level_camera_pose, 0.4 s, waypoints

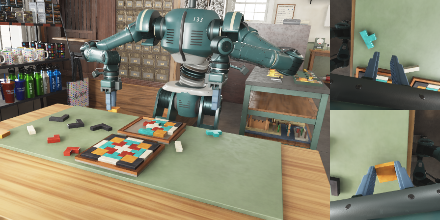R -219 344 1162, 1 100 -1, 24 1 97, 39. L 195 259 942, 1 100 -1, -37 0 -93, 24. Base. Camera 403, 2 29 96, 100 -5 0
R445586541501600499524501597039 L549565486501600499463500407024 B500500500

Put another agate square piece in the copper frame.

R476582525501600499534500594035
